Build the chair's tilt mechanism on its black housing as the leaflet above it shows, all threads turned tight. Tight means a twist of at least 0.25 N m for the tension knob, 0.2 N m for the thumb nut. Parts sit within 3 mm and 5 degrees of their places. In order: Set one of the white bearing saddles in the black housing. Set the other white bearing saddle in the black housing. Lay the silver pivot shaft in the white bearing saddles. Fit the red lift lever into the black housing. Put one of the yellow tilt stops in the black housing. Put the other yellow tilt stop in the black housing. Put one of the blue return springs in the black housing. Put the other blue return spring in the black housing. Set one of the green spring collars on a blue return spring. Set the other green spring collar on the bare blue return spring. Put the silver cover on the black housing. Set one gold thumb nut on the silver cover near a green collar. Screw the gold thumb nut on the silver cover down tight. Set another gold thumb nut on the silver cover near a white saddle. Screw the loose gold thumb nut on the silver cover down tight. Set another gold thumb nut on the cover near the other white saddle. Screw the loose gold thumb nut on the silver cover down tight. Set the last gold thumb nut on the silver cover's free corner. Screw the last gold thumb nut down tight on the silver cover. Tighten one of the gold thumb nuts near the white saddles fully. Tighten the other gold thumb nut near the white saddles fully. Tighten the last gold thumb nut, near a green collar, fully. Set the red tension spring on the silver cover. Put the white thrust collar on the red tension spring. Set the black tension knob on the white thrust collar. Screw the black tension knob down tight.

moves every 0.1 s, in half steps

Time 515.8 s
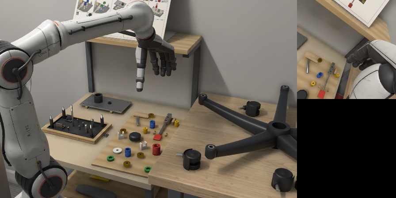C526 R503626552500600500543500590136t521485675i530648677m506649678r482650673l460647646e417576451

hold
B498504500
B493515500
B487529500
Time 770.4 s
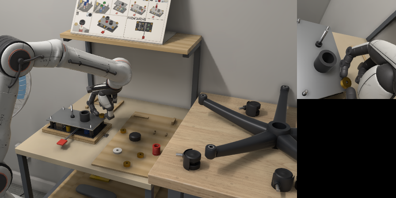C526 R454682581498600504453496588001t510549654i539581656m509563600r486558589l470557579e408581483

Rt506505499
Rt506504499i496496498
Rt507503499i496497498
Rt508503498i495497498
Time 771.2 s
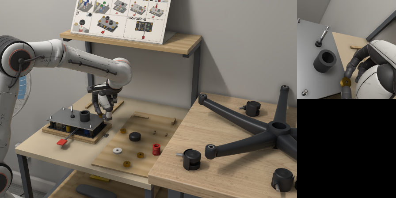C526 R454682581498600503453496588008t522545654i527585657m509563600r486558589l470557579e408581483

Rt507505498
Rt504499500i499501500
Rt502496500i499504500
Rt501495500i499505500
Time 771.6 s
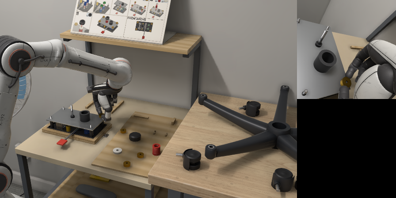C526 R454682581498600503453496588012t526542654i525588657m509563600r486558589l470557579e408581483

Rt495497500i503503500
Rt489500500i510500500
Rt485505500i514496500
Rt487506500i512494500
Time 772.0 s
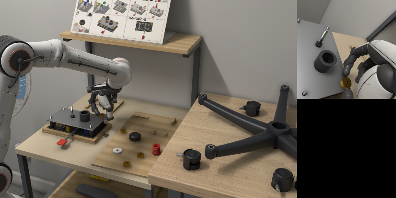C526 R454682581498600504453496588011t512543654i538587657m509563600r486558589l470557579e408581483

Rt494507500i505493499
Rt501507499i499493498
Rt505508499i496492498
Rt506505499i496494498
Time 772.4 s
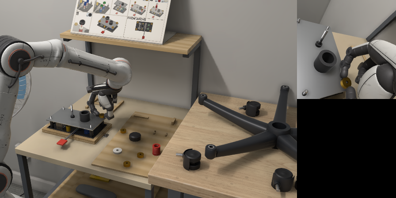C526 R454682581498600504453496588000t511550654i539580656m509563600r486558589l470557579e408581483

hold
Rt506503498i496497498
Rt507502498i495498498
Rt509502498i494498498
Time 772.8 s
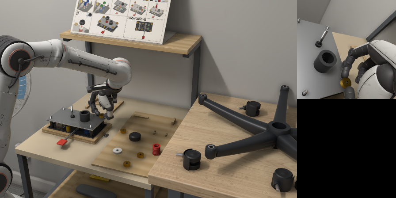C526 R454682581498600504452496588003t513548654i535582657m509563600r486558589l470557579e408581483

Rt509502498i493498497
Rt510503498i493497497
Rt510504498i494496498
Rt510505498
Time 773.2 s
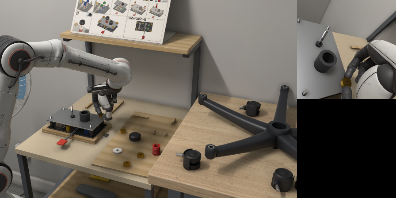C526 R454682581498600504452496588008t520545654i526585657m509563600r486558589l470557579e408581483

Rt507499500i498501500
Rt505497500i499503500
Rt502495500i499505500
Rt498496500i501504500
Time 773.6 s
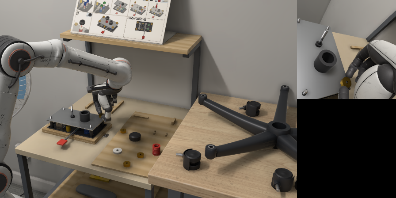C526 R454682581498600504452496588014t526541654i525589657m509563600r486558589l470557579e408581483

Rt492499500i507501500
Rt486503500i513497500
Rt486506500i514494500
Rt491507499i508494499
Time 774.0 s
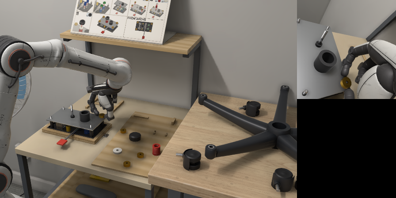C526 R454682581498600504453496588009t510544654i540586657m509563600r486558589l470557579e408581483

Rt498507500i501493499
Rt503508499i496493498
Rt505507499i495493498
Rt505504499
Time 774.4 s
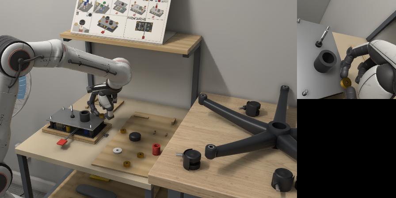C526 R454682581498600504453496588000t510550654i538580656m509563600r486558589l470557579e408581483

Rt506503499i497496498
Ri496497498
Rt507502499i496497498
Rt508502498i495497497
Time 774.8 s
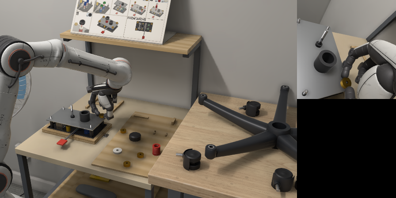C526 R454682581498600504452496588003t513548655i535582657m509563600r486558589l470557579e408581483

Rt508503498i495497497
Rt508503498i495497498
Rt508504498i496496498
hold
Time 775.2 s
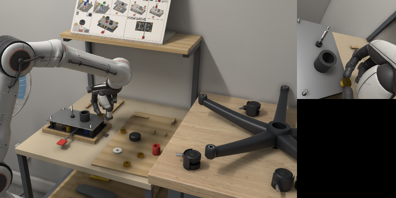C526 R454682581498600504452496588006t517546654i530584657m509563600r486558589l470557579e408581483

Rt505503499i499497498
Rt503498499i500501499
Rt503495500i501505500
Rt502495500
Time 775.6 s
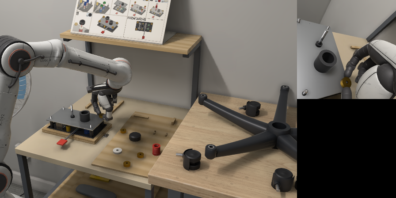C526 R454682581498600504452496588012t520542654i530588656m509563600r486558589l470557579e408581483

Rt502497500i499503500
Rt503498500i497501500
Rt503499500i496501500
Rt499500500i501500500
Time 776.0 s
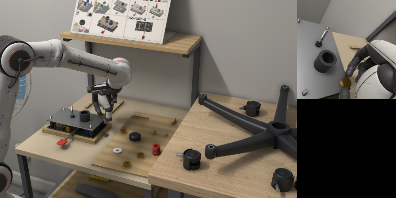C526 R454682581498600504453496588016t523539654i527590657m509563600r486558589l470557579e408581483

Rt500501500i499501500m500500502r500500501l500500501
Rt502502501i497502500m499499506r499500503l500500502
Ri497502500l500500502
Rt501497500i498505500r500500503l500500502
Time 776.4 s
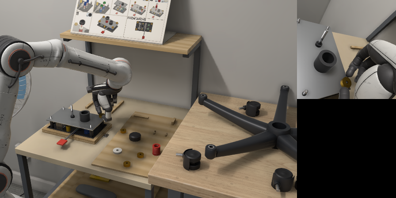C526 R454682581498600504453496588015t524541655i525592657m508562605r486558592l469557582e408581483

Rt500496500m500500501r500499502l500499502
Rr500499502
hold
Rl501499501
hold
Rl501499501
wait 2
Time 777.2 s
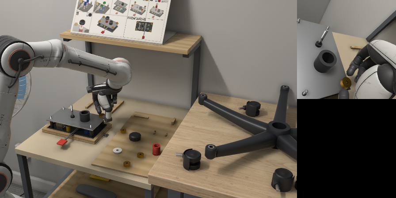C526 R454682581498600504453496588021t524537655i524596657m509562606r486557594l470555585e408581483

R498486499
R500474497t500498500i500503500
R504466495t500497500
R514472491500504500500
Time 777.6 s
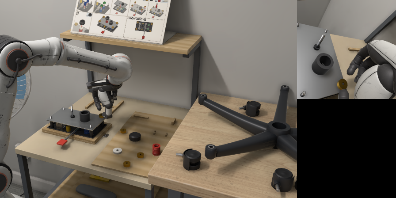C526 R454677580498600504453496588024t524535655i524599657m509562606r486557594l470555585e407581482

R537490476500514500500
R558512461500524500500
R568524453500532500500
R564528455500534500500
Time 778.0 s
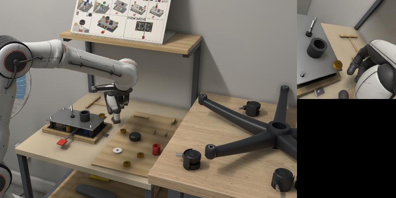C526 R467680572498600504471496595025t524534655i524599657m509562606r486557594l470555585e408580479

R561534458500532500500
R556538461498528499500
R535532475500518497500
R516526488500508497500
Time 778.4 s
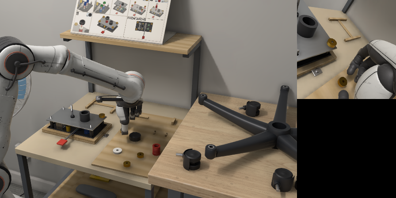C526 R477687566499600504488495599025t524534655i524599657m509562606r486557594l470555585e410581477

R507514495
hold
R498498499
hold
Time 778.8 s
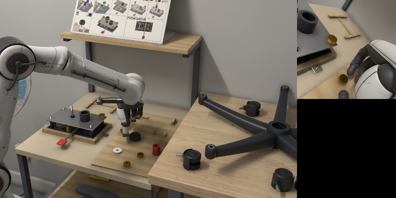C526 R477689566499600504488496599025t524534655i524599657m509562606r486557594l470555585e410581477

Rt500503500i500498500
R498498506t500505499i500497499m500500499r500500499l500500499
R496500510t500502500i500498500m501500500r500501500l501500500
R495506514m501500500r500501500l500500501
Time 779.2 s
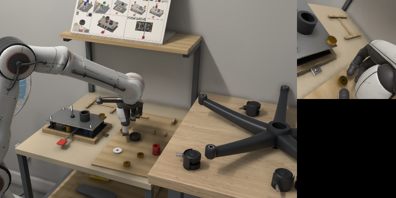C526 R477689567500600504488496599020t524538654i524597656m509562605r486557594l470555584e411581478

R495512517500502500500m500500501l500500501
R497520513m499500500
R498524506
R498518499r500499500
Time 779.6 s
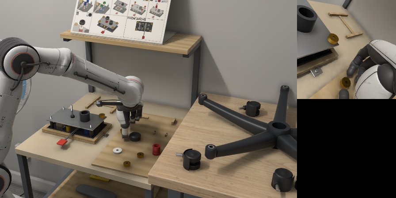C526 R476694570499600504489496599021t524537655i524597657m508562605r486558594l470555585e412582480

R498510499501500498500
hold
R498500499
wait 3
R498500499
hold
R498502499
Rt501505500i500495500
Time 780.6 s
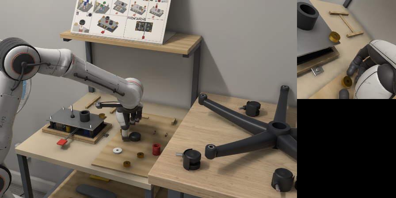C526 R476695570500600504489496599021t524537654i524597657m508562605r486557594l470555585e413582480

hold
Ri501495500
R500500500i500495500
Ri500495500
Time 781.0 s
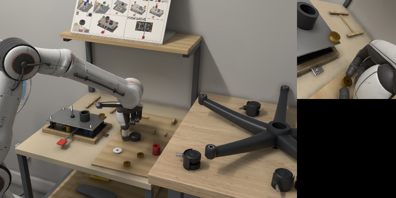C526 R477695570500600504489496599014t524541655i525591657m508561605r486557594l470555585e413582480

Rt500502500i500495500
Rt500503500i501494500
Rt500503500
R498502496t500504500i501494499
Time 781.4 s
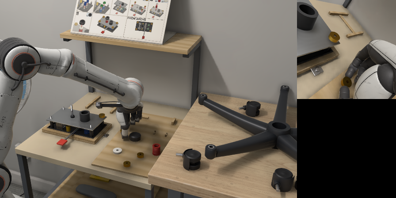C526 R477695570500600504489496599009t524544655i525587657m508561605r486557594l470555585e413582480

Rt500500499i500498499
Rt500502499i500496498m500501498r500501497l501501497
Rt501503498i501495497m501500495r500500496l501501496
R498500499r500500496
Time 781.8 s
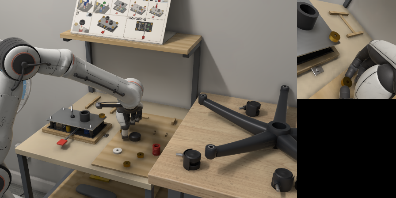C526 R477695570500600504489496599008t524544654i525586656m509562602r486557591l470556582e413582480

Rt501504499i501495499m500500495r500500496l501501496
Rm500500495r500500496
Rm500500496r500500496l501501497
Rm500500496r500501496l500501497
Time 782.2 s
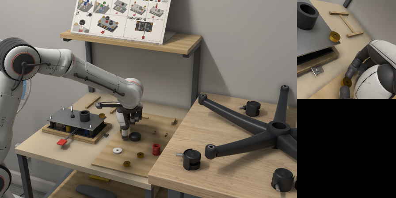C526 R476695570500600504489496599008t524544654i526585657m509562596r486557587l470557578e413582480

R498494499m500500496r500501496l500500497
R498484499m500500496r500501496l500501497
R498472499m500501497r499501496l500501497
R497462500
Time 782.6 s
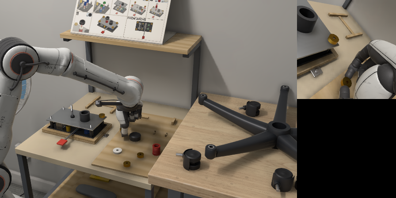C526 R476692570500600504489496599008t525544654i526585657m509562591r486558582l470559574e412582480

R481450507m500502498r499502498l500501498
R454436519
R430434529
R416442535500502500500r500502499
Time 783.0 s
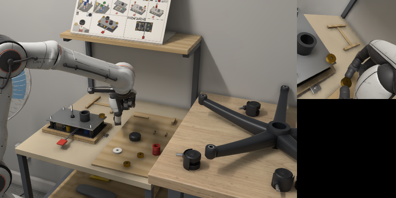C526 R468680573500600504489496599009t525544654i526585657m509564589r486560580l469560572e403579476

R409452540
R406456540500502503500
R406458540500502503500
R406460540
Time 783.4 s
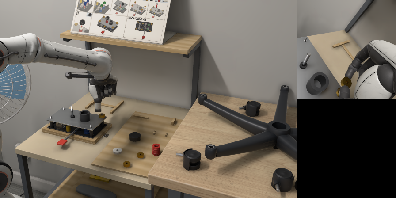C526 R448670582500600504491496600009t525544654i526585657m509564589r486561579l469560572e393576471

R403464540502502501500
R403468540
R405480542502502501500
R404498543
